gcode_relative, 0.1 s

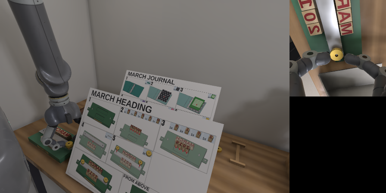R 313 244 843, 0 0 -100, 100 -3 0, 26, tips 0 -26 158, 30 124 157, 0 23 160, -30 121 160. Base. Camera 159 -292 1265, 67 62 -42, 69 -73 2

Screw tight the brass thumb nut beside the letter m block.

G91 G1 X0.7 Y0.4 Z-0.8 A0.0 B-0.1 C9.9 S19.6
M100 (thumb) 0.0 4.8 -1.1
M100 (middle) 0.0 -4.1 0.1
